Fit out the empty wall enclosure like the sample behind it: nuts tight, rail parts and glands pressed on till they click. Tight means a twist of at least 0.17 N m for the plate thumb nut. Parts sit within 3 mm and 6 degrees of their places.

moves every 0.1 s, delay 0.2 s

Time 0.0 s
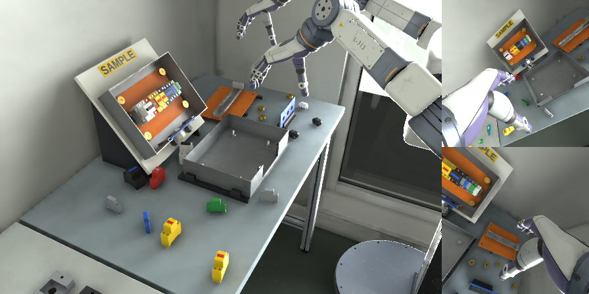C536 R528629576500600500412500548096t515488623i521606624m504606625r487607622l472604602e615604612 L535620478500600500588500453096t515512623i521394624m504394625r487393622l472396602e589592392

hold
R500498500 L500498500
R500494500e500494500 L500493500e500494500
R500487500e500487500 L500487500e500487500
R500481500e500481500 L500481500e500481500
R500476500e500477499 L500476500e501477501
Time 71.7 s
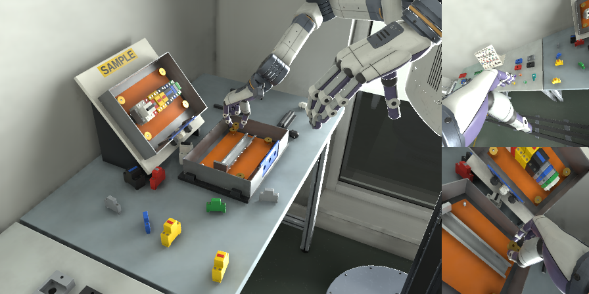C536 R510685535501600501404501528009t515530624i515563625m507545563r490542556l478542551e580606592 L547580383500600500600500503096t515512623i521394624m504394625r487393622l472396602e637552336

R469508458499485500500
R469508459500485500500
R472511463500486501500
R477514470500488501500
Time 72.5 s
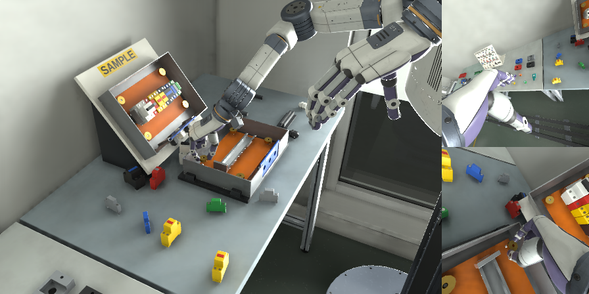C536 R487693504501600501401501488009t515530624i515563625m507545563r490543556l478542551e559612567 L547580383500600500600500503096t515512623i521394624m504394625r487393622l472396602e637552336

R500500500
hold
R500501500
R499502501499500500500
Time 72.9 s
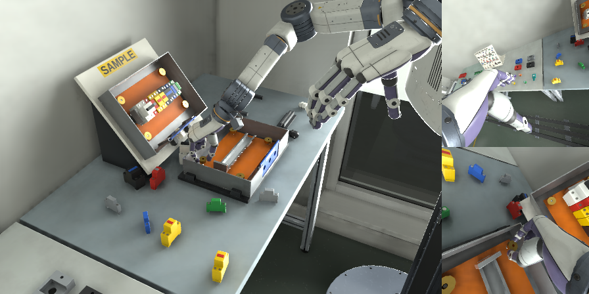C536 R487693505501600501401501487009t515530624i515563625m507545563r490543556l478542551e559612567 L547580383500600500600500503096t515512623i521394624m504394625r487393622l472396602e637552335

R499503501498500500500
R499505501
R500506500
R500506500
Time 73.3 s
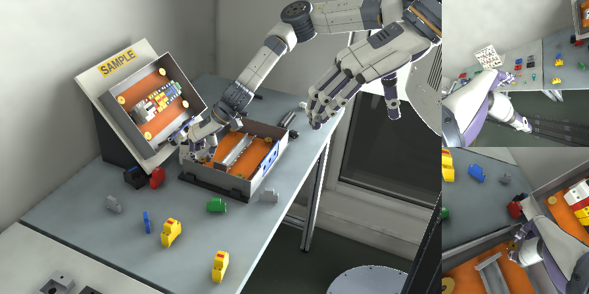C536 R486694505501600500401500487009t515530624i515563625m507545563r490543556l478542551e560613567 L547580383500600500600500503096t515512623i521394624m504394625r487393622l472396602e637552335

R500506500
R500506500e498500497
hold
hold
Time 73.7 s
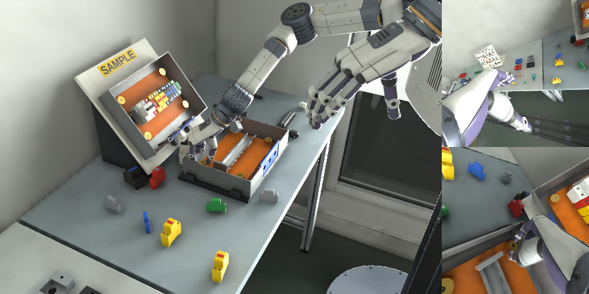C536 R486697505501600499401500487009t515530624i515563625m507545563r490543556l478542551e560614566 L547580383500600500600500503096t515512623i521394624m504394625r487393622l472396602e637552335

R500500500
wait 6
Li501500500r500507501l500501500
Li502500500m501500500r500533498l502518507
Lm502500500r502561474l505549500
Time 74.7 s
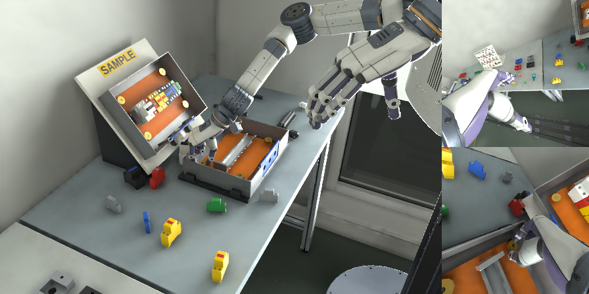C536 R486697505500600499401500487009t515530624i515563625m507545563r490543556l478542551e559614566 L547580383500600500600500503096t515512623i521394624m504394625r487395622l472396603e637552335

Li502500500r502553453l507561474
Lr504527453l505541452
Ll503514463
Lr500501492l500500483
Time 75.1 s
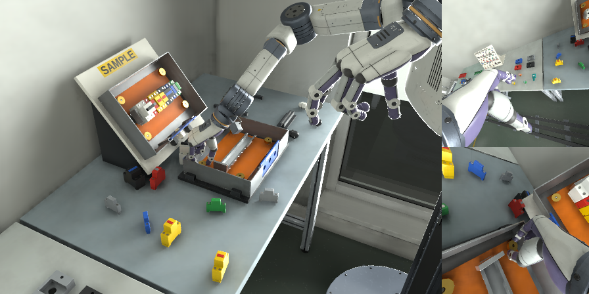C536 R486697505500600499401500487009t515530624i515563625m507545563r490543556l478542551e559614566 L547580383500600500600500503096t515512623i524395624m506394625r490458585l478458589e637552335

Lr500500498
Lr500500498l500499497
L499501498r500500498
L499504495502500500500r500500498
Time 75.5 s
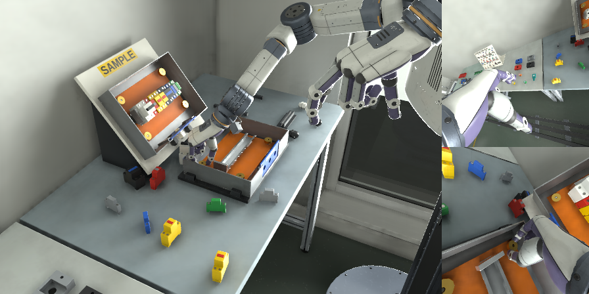C536 R486697505500600499401500487009t515530624i515563625m507545563r490543556l478542551e559614566 L547580383500600500600500503096t515512623i524395624m506394625r490460569l478462561e637552335

L498507490503500500500e502513494
L496510487504501501500e503517493
L495513485505501501500e503522492
L494517484506502500500e500527491
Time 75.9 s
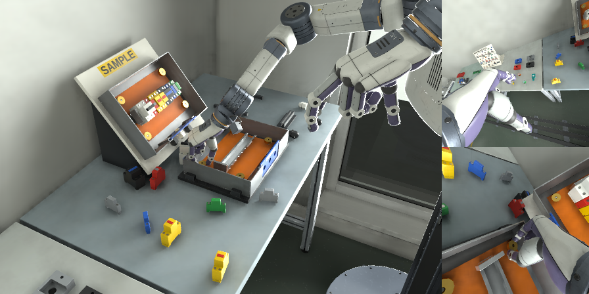C536 R486697505500600499401500487009t515530624i515563625m507545563r490543556l478542551e559614566 L546582380500600503600500503096t515512623i524395624m506394625r490460567l478461560e637555334

L492522485507503500500e498533490
L489527488507504501500e495538490
L486531492507506501500e491541491
L484535498507508500500e485542493
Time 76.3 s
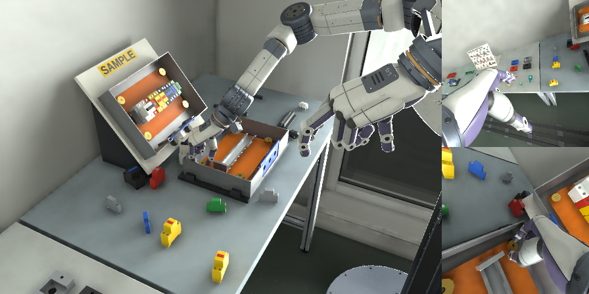C536 R486697505500600499401500487009t515530624i515563625m507545563r490543556l478542551e559614566 L543590374500599513600500499096t515512623i524395624m506394625r490460567l478461560e637567330

L481539507507510500500e479544496
Re500501500 L478540516506512500500e474543499
L477540526505514501500e470542502
L474539537504517502500e462538506
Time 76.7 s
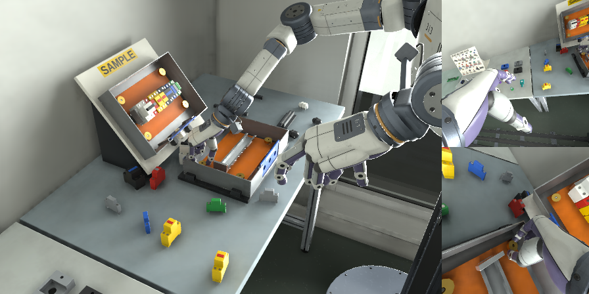C536 R486697505500600499401500487009t515530624i515563625m507545563r490543556l478542551e559614566 L536606375502597523599501486096t515512623i524395624m506394625r490460567l478461560e631585327

L475539545502519501500e459532509
L477533551500520502500e455526513
L480530556499521503500e455522516
L482527559497521504500e454516519
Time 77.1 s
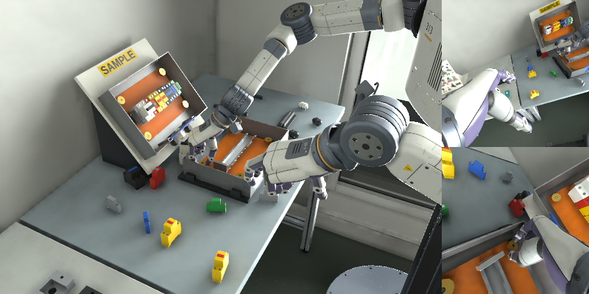C536 R486697505500600499401500487009t515530624i515563625m507545563r490543556l478542551e559614566 L526622392507596526592504462096t515512623i524395624m506394625r490460567l478461560e615601330

L486523558495521505500e455509521
L490520556494520505500e458503521
L493517552494519506500e462501522
L495514547494518506500e465498522
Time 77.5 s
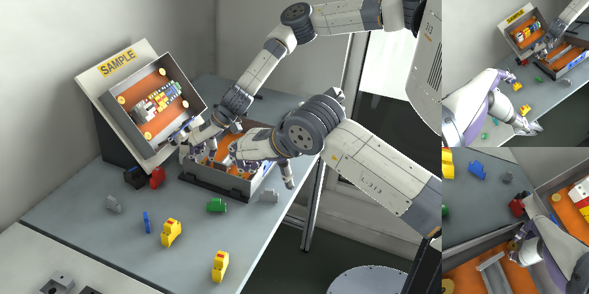C536 R486697505500600499401500487009t515530624i515563625m507545563r490543556l478542551e559614566 L519634419509598517573506432096t515512623i524395624m506394625r490460567l478461560e591608340

L497512541493516505500e469493520
L499510534493514505500e474492518
L500509528494512504500e479494516
L500507520496509503500e485494512
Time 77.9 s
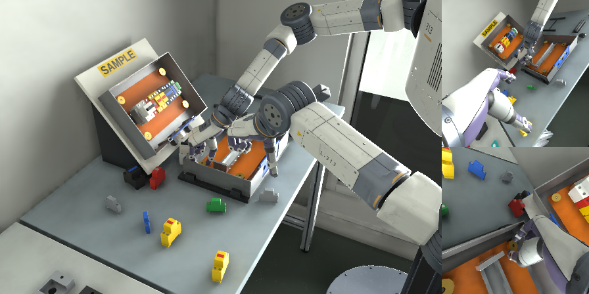C536 R486697505500600499401500487009t515530624i515563625m507545563r490543556l478542551e559614566 L518639436504600505554503416096t515512623i524395624m506394625r490460567l478461560e578606349

L500505514497506503500e490494508
L501502508498503502500e495497504
L501501503
hold
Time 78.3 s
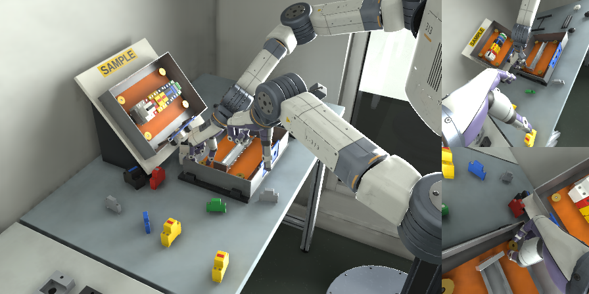C536 R486697505500600499401500487009t515530624i515563625m507545563r490543556l478542551e559614566 L518641443500600500545500411096t515512623i524395624m506394625r490460567l478461560e573604353

hold
Rt501509498i501492498 L496513517501503500500
R501497501t500501500i500500501 L493526534502506501500
R505481505t500498500i500502500 L491533544502507501500
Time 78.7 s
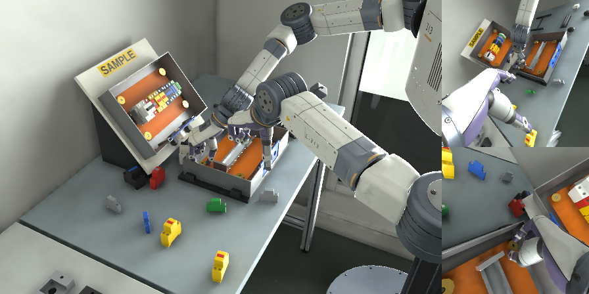C536 R486697505500600499401500487009t515530624i515563625m507545563r490543556l478542551e559614566 L517642443500600500545500411096t515512623i524395624m506394625r490460567l478461560e573604354

R512464512t500495500i500503499 L491532543502506501500
R523463521t500494500i500505499m500500502r500499502l500499501 L493531542503506502500
R533472529i500505500m500497504r500500504l500499504 L493531542503506502500
R537481533m500498508r500499503l500499503e529484539 L492531542502506501500e486516536
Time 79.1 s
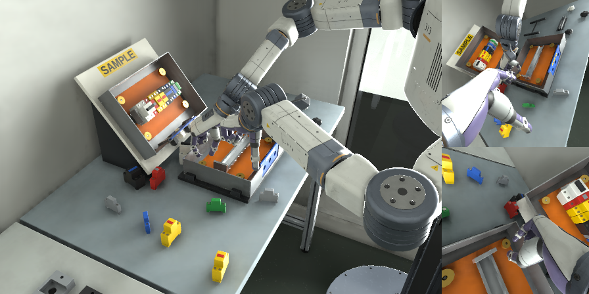C536 R489688508500600499401500487014t514527624i515566625m507545563r490543556l478542551e561610571 L514655461499600503536503407096t515512623i524395624m506394625r490460567l478461560e565612365

R538485535m500499507r500498506l501499505e533484538 L490532543502506501500e488516538
R538488535m500501506r500498505e536486536 L490532542503506501500e491517539
R539488535m500500502r500499505l501499504e540489533 L492531541503506501500
R540487535m500501502r500500502l500500502e543488531 L492531541503506502500
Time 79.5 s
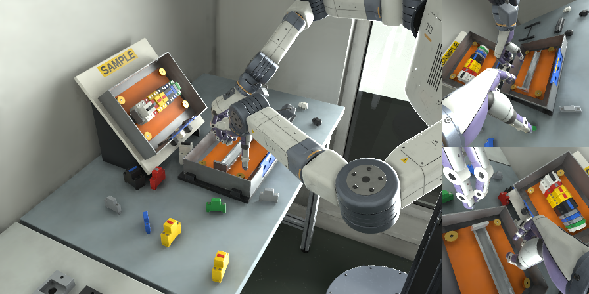C536 R505680522500600499401500487018t515524624i515570626m507543571r490541562l479540556e574603587 L510669479499600507527507404096t515512623i524395624m506394625r490460567l478461560e559619381

R537488533r500500502l500500501e543488527 L492532541503506502500
R523493521r500500501e528492516 L491534540503506501500
Re509496505 L491534537502506501500
L493534527502505501500
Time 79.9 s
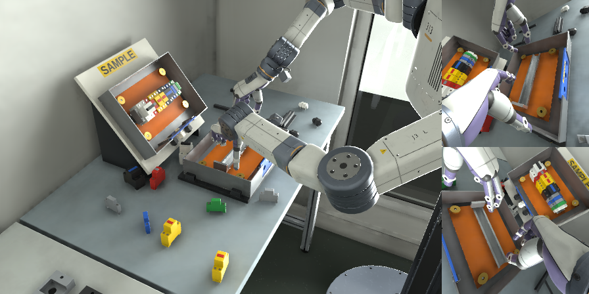C536 R521674535500600499401500487018t515524624i515570626m507543574r490540566l479539559e592598600 L507682497498599511518511402096t515512623i524395624m506394625r490460567l478461560e557627400

L496530515502504501500
L499518505e503504514
R501499500 L500505501
hold
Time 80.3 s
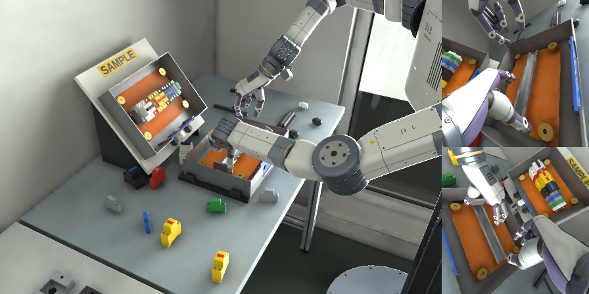C536 R521675536501600499401500487018t515524624i515571626m507544574r490540566l479539559e594597602 L505695507499599514511514402096t515512623i524395624m506394625r490460567l478461560e560632418

R500500500
hold
hold
R500487500501500496500 L507502497
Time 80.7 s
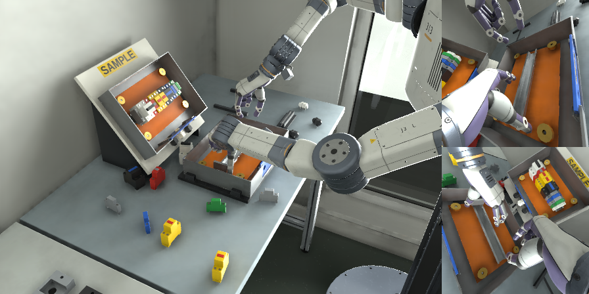C536 R522674536500600499401500487018t515524624i515571626m507544574r490540566l479539559e594597602 L505696507498599514511514402096t515512623i524395624m506394625r490460567l478461560e559632419

R499473500502499492500 L514504494
R498467499503498491500 L514503499
R499469498502498491500 L511501505
R499481499501499494500 L511501507
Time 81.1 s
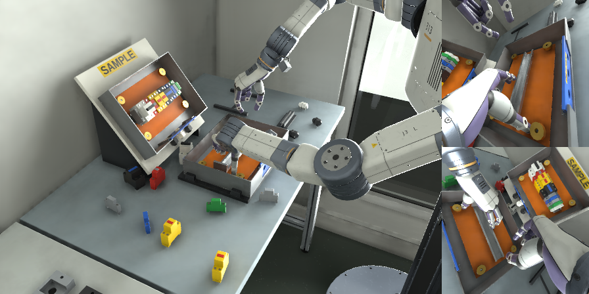C536 R522666536509600502401509486018t515524624i515571626m507544574r490540566l479539559e593594601 L509697506498599514511514402096t512511623i524395624m506394625r490460567l478461560e560634414

R500493501 L513501505t505502500
L514500500t509502500
L513500494t511504500
L508501489t509505499
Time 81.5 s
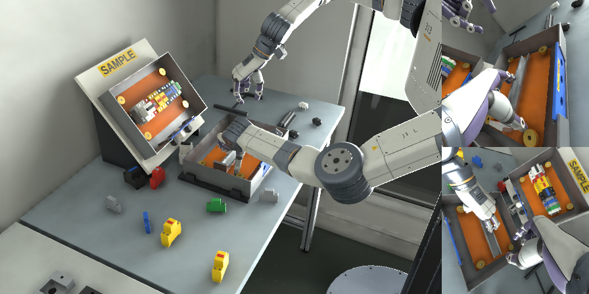C536 R522661536514599502402515485018t515524624i515571626m507544574r490540566l479539559e592592601 L513697508498599514510514402096t511509624i524395624m506394625r490460567l478461560e561634413

L503501486t506507498
L498501486t502508497
L493500488t498505498
L490500493t497504499
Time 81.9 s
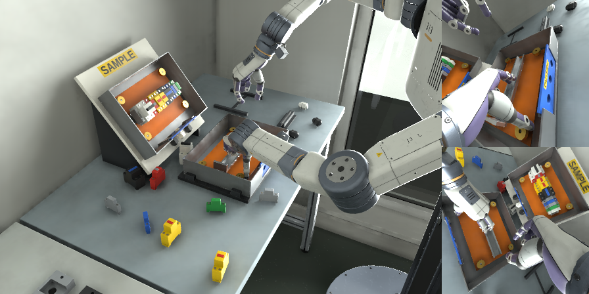C536 R522661536514599502402514485018t515524624i515571626m507544574r490540566l479539559e592592601 L515697503498599514511514402096t523512623i524395624m506394625r490460567l478461560e561635407

L488500496t495503499
L487500502t493501500
L487500506t491498501
L490499511t490494502
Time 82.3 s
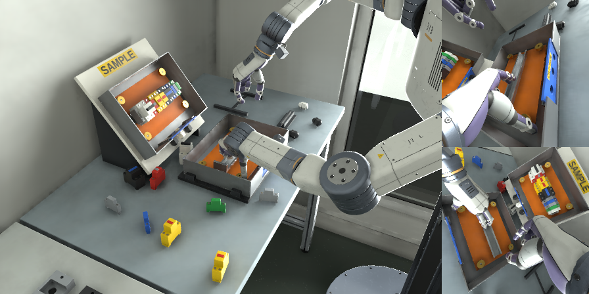C536 R522660536514599502402514485018t515524624i515571626m507544574r490540566l479539559e592592601 L512697501499599514512514402096t525518621i524395624m506394625r490460567l478461560e561635407

L495499514t489489504
L501499516t492486505
L507500514t497486505e498498506
L510500509t502491503
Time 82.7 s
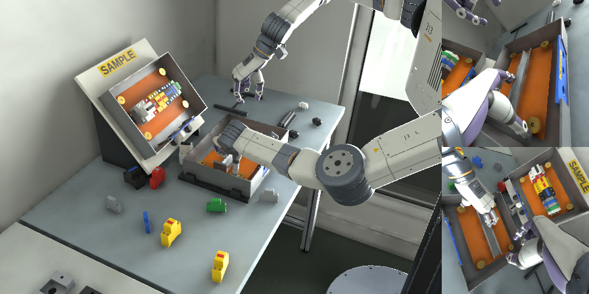C536 R522661536514599503402514485018t515524624i515571626m507544574r490540566l479539559e592592601 L509697504499599514511514402096t510519620i524395624m506394625r490460567l478461560e560634413

L511499503t504500501
L511500498t505504499
L510500494
L508500490t504506498
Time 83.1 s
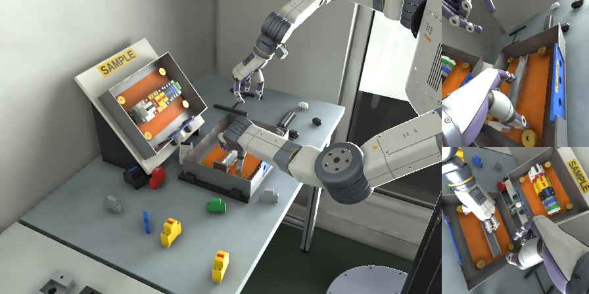C536 R522661536514599502402514485018t515524624i515571626m507544574r490540566l479539559e592592601 L513697508498599514511514402096t512507624i524395624m506394625r490460567l478461560e560634412

L504501487t504509498
L499501486t503513497
L493500486t499512496
L488500490t496510496
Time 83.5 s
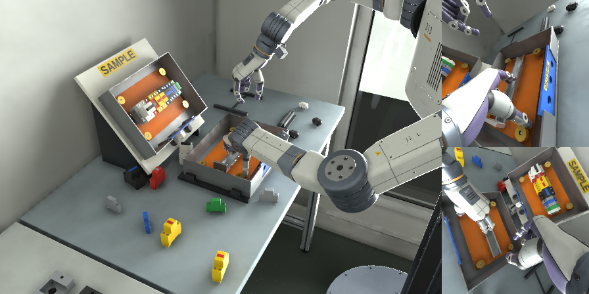C536 R522661536514599502402514485018t515524624i515571626m507544574r490540566l479539559e592592601 L516697504498599514511514402096t520508625i524395624m506394625r490460567l478461560e561635407

L486501495t493508497
L486500501t491504499
L487499506t492499500
L491499511t493494502
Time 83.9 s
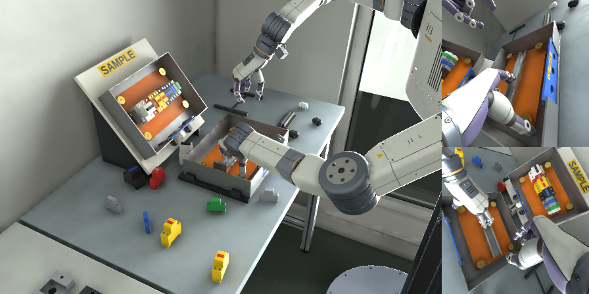C536 R522661536514599502402514485018t515524624i515571626m507544574r490540566l479539559e592592601 L512697501499599514512514402096t520520620i524395624m506394625r490460567l478461560e561635407

L496499513t495491503
L502500513t499491503
L506500512t502491504
L510500508t504493503
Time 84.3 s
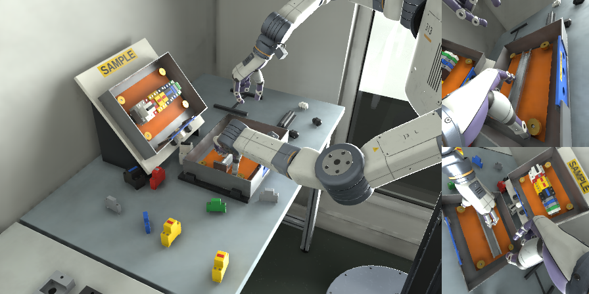C536 R522661536514599502402514485018t515524624i515571626m507544574r490540566l479539559e592592601 L509697505499599514511514402096t509518620i524395624m506394625r490460567l478461560e560634413

L512500504t506496502
L512500498t508498501e500499489
L511500494t507501500
L507500490t503503499
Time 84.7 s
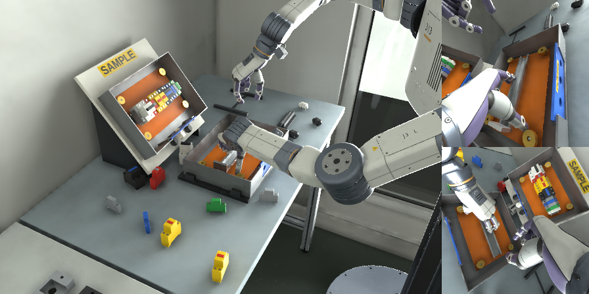C536 R522661536514599502402514485018t515524624i515571626m507544574r490540566l479539559e592592601 L513697508499599514510514402096t512509624i524395624m506394625r490460567l478461560e560634414

L504501487t502506498
L498501486t501509497
L494501487t499511497
L494501492t496510496
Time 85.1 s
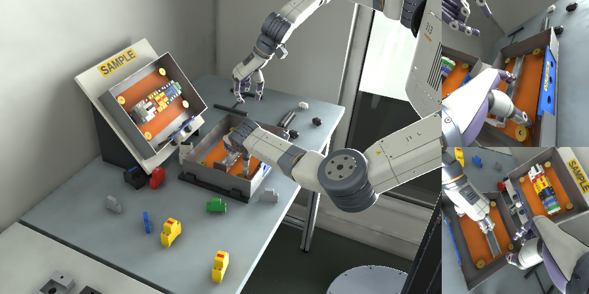C536 R522661536514599502402514485018t515524624i515571626m507544574r490540566l479539559e592592601 L516697504498599514511514402096t520506625i524395624m506394625r490460567l478461560e561634407

L495501495t493510496
Lt491507497
Lt492502499
Lt492499499
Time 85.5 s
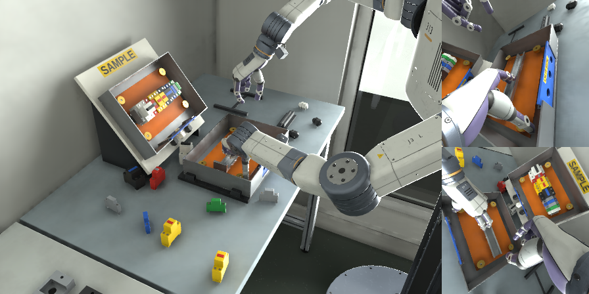C536 R522661536514599502402514485018t515524624i515571626m507544574r490540566l479539559e592592601 L515697502499599514512514402096t521516621i524395624m506394625r490460567l478461560e561634406

Lt492497500
hold
R498501501 Lt493497500
Lt493497500
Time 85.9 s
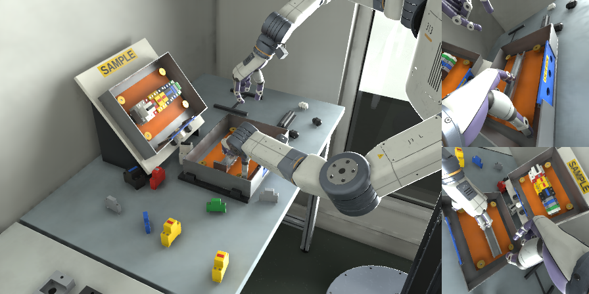C536 R522660536514599502402514485018t515524624i515571626m507544574r490540566l479539559e592592601 L514697501499599514512514402096t516518620i524395624m506394625r490460567l478461560e561634406

hold
Lt494497501
R500500500
hold
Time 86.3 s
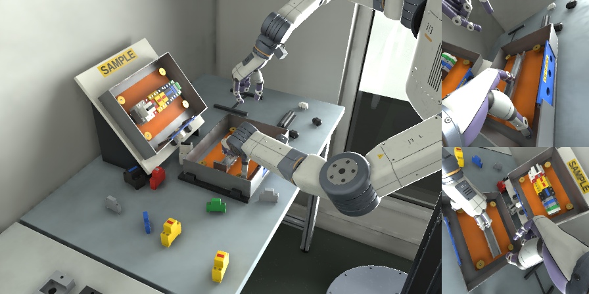C536 R521661536514599502402514485018t515524624i515571626m507544574r490540566l479539559e592592601 L514697501499599514512514402096t514519619i524395624m506394625r490460567l478461560e561634406

L494499500
L489499499
L486499502
L487500506
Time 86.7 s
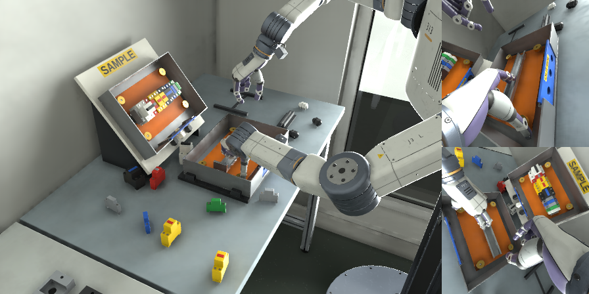C536 R522661536514599502402514485018t515524624i515571626m507544574r490540566l479539559e592592601 L513697501499599514512514402096t513520619i524395624m506394625r490460567l478461560e561634406

L491500510t499497501
L495500512t501497501
L501499512t502498501
L505499511t504497503
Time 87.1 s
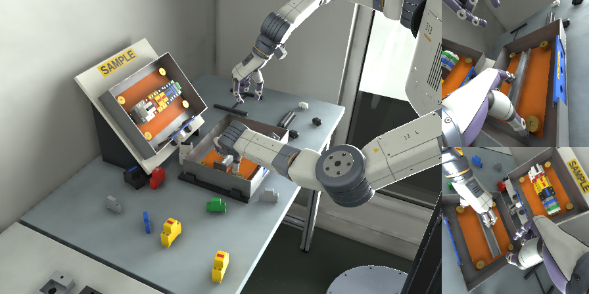C536 R521661536514599502402514485018t515524624i515571626m507544574r490540566l479539559e592592601 L509697504499599514511514402096t509517619i524395624m506394625r490460567l478461560e560634411

L509500508
L512501505t508497502
L514501500t511497501
L514502495t514499501e500500485
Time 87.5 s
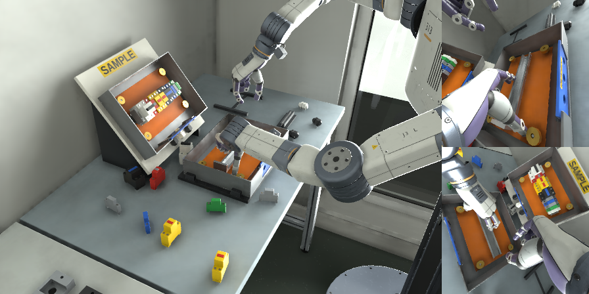C536 R521661536514599502402514485018t515524624i515571626m507544574r490540566l479539559e592592601 L511696508498599514510514402096t505514621i524395624m506394625r490460567l478461560e560634415

L510502490t513503499
L504500487t507504499
L499500486
L494500488t500503500
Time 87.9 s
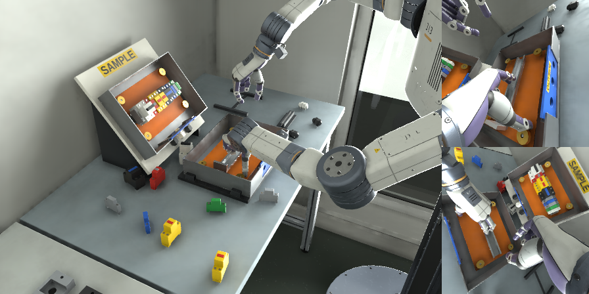C536 R522661536514599502402514485018t515524624i515571626m507544574r490540566l479539559e592592601 L515697506498599514511514402096t520509623i524395624m506394625r490460567l478461560e560634410

L491500493t498502500
L489500496t495501500
L487500500t493502500
L486500504t490500500
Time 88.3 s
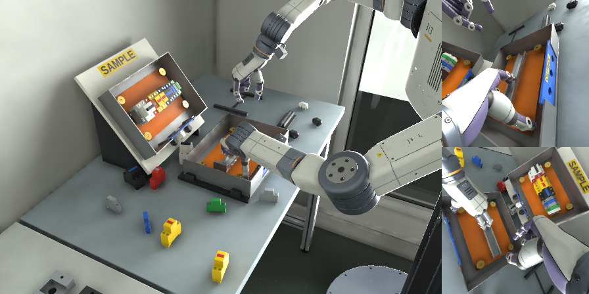C536 R522661536514599502402514485018t515524624i515571626m507544574r490540566l479539559e592592601 L513697501499599514511514402096t527513622i524395624m506394625r490460567l478461560e560634407

L488500509t488497501
L493500513t489490504
L500500516t490486505
L506500515t493485505
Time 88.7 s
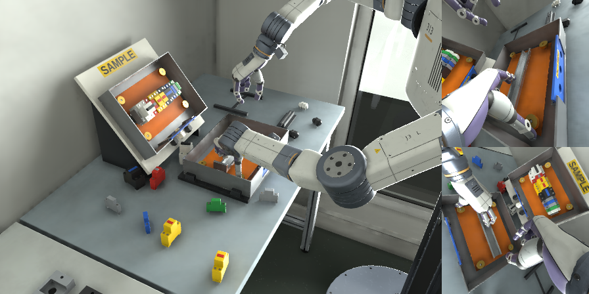C536 R521661536514599503402514485018t515524624i515571626m507544574r490540566l479539559e592592601 L509697503499599514512514402096t518523618i524395624m506394625r490460567l478461560e560633411

L511500511t498488504
L512500505t502497501
L511500499t505503500
L510500494t505505499
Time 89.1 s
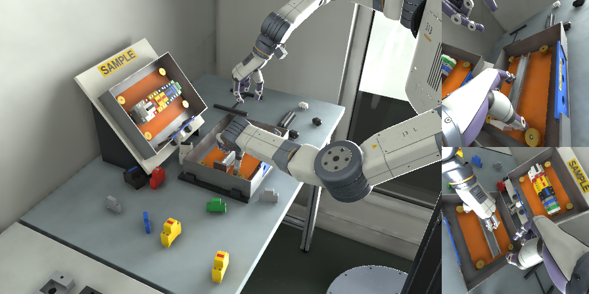C536 R522661536514599502402514485018t515524624i515571626m507544574r490540566l479539559e592592601 L512697508499599514511514402096t509507624i524395624m506394625r490460567l478461560e560634414

L508500491t504505499
L505501488t504508498
L500501486t504511497
L495502485t502514496e499497491
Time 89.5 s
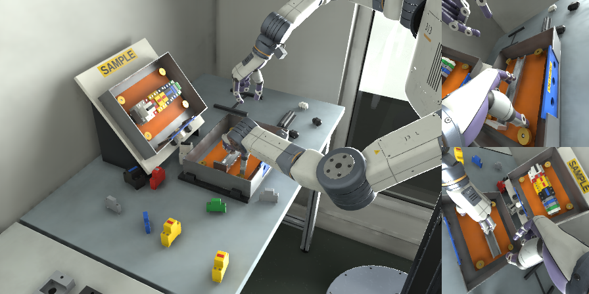C536 R521661536514599502402514485018t515524624i515571626m507544574r490540566l479539559e592592601 L515696506498599514511514402094t513503625i524395624m506394625r490460567l478461560e560634410

L489501489t497513496
L486500493t494511496
L485500499t492506497
L487500505t491500499
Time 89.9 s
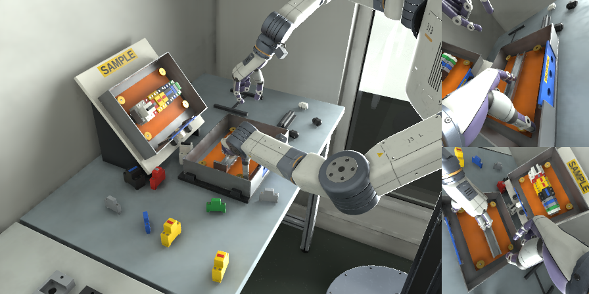C536 R522661536514599502402514485018t515524624i515571626m507544574r490540566l479539559e592592601 L514697501499599514512514402096t523516622i524395624m506394625r490460567l478461560e560634407

L491500510t494496501
L496500511t495493503
L501500511t498492503
L505500511t502492504
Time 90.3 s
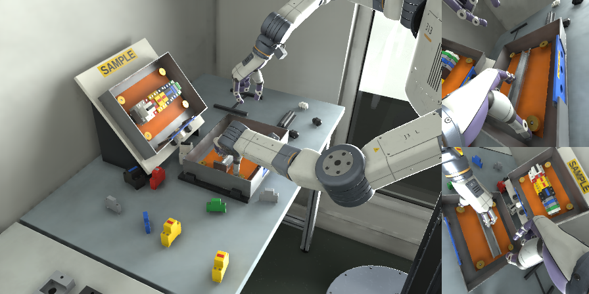C536 R521661536514599502402514485018t515524624i515571626m507544574r490540566l479539559e592592601 L509697504499599514511514402096t511520619i524395624m506394625r490460567l478461560e560633413

L509500509t504494503
L512500505t505496502
L513501499t508498501
L514501494t510500501
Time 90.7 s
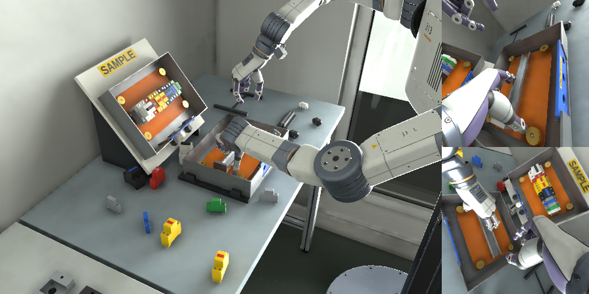C536 R521661536514599502402515485018t515524624i515571626m507544574r490540566l479539559e592592601 L511697507498599514510514402096t507511622i524395624m506394625r490460567l478461560e560633414

L510501490t511504500
L505500487t507506499
L501500490t503508498
Lt499506498
